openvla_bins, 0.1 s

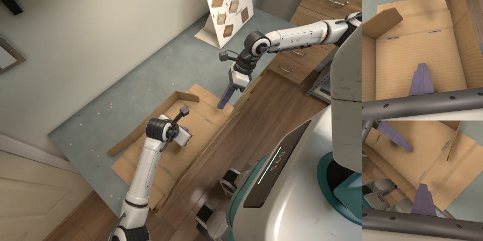R 167 -63 700, -27 69 67, 15 -66 74, 0. L 17 43 729, 32 7 95, 77 57 -30, 0. Base. Camera 688, -1 -46 -89

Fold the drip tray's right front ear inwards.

142 136 124 123 134 130 0 128 128 128 128 128 128 0 128 128 128
